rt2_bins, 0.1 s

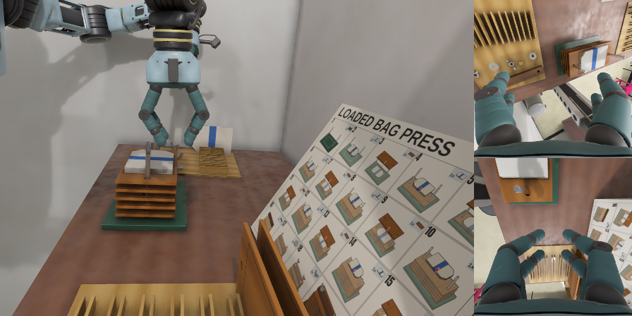R 470 -67 202, 7 1 -100, 99 8 7, 25, tips 19 -19 131, 19 22 131, -19 21 131, -19 -22 131. L 448 357 265, -4 -38 -93, -10 -92 38, 112, tips 19 72 128, 19 -71 128, -19 -71 128, -19 71 128. Base. Camera 517 -639 333, 10 96 -27, 99 -7 10

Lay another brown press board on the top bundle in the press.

0 135 110 128 128 126 128 212 128 129 128 128 129 128 128 127 128 128 129 128 128 128 128 128 128 128 0 128 128 128 128 128 128 128 128 128 128 128 128 128 128 128
